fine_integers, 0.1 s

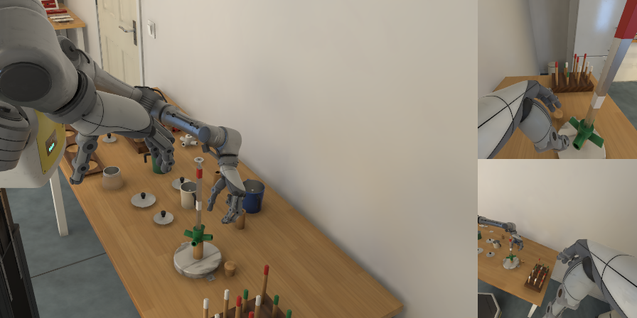R 362 -463 690, -11 24 -96, 90 43 0, 104, tips 9 -10 133, 25 112 135, 7 113 135, -11 113 131. L 546 89 168, -43 -32 -84, -66 75 5, 57, tips 13 -15 134, 26 -87 135, 7 -88 135, -11 -43 71. Base. Camera 471 -1054 1059, 9 85 -52, 100 -7 6
36162,-46311,68973,-15577,-24579,-2096,10370,876,-998,13307,2489,11226,13492,651,11269,13534,-1136,11309,13134,54603,8923,16803,9268,-24190,1994,5674,1269,-1458,13386,2598,-8732,13510,688,-8773,13508,-1106,-4325,7105,0,0,0

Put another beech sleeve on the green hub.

36222,-46334,68942,-15575,-24574,-2080,10370,877,-993,13308,2491,11222,13493,655,11266,13535,-1140,11305,13136,55188,9736,17289,11954,-23614,2308,5664,1255,-1472,13386,2598,-8727,13519,683,-8805,13489,-1107,-4317,7104,9,-11,-1
